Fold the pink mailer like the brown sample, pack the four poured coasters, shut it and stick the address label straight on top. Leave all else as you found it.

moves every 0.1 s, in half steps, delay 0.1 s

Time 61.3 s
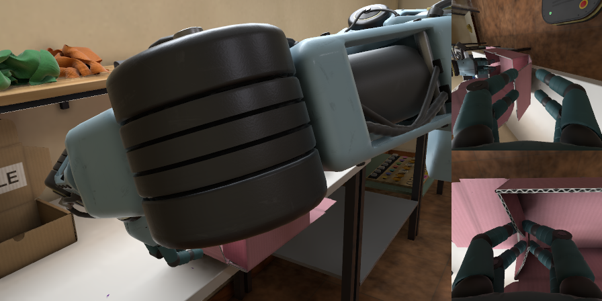C518 R524597458490599510433501426000t518487629i519500628m481507630r481493631e585507492 L482580389548570553453571448024t518520631i519480631m481480631r481520631e498514302

L487560511
hold
hold
hold
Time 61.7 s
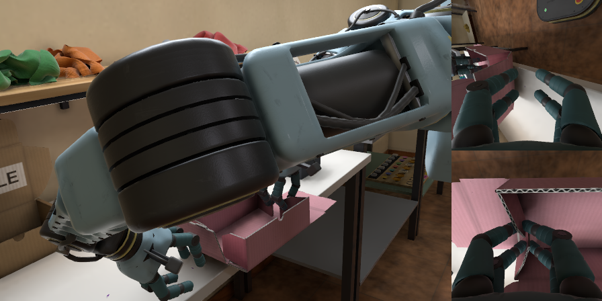C518 R524597458490599510433501426000t518487629i519500628m481507630r481493631e585507492 L479593390548570553453571448024t518520631i519480631m481480631r481520631e493516309

hold
Rt501521489i500472477m500466474r500536472 L504496532t500506500i500494500m500494500r500506500
Rt501522488i500471475m500465472r500537470 L508492562500498500500
Ri500470475r500538470 L526486581t500517500i500483500m500483500r500517500
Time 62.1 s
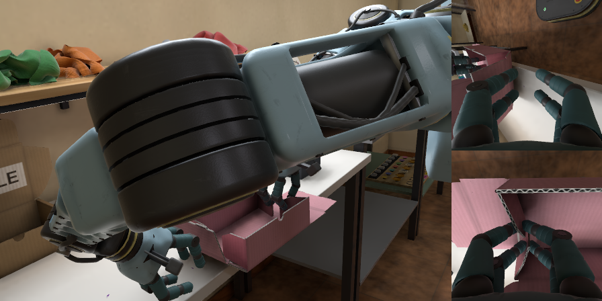C518 R524597458490599510433501426000t518487629i519500628m481507630r481493631e585507492 L478593391547571553452571448026t518521631i519479631m481479631r481521631e493516309

L546482585
Rt500523488 L560484580
L565488575m500493500e486494531
L564490571i500497500e484494537
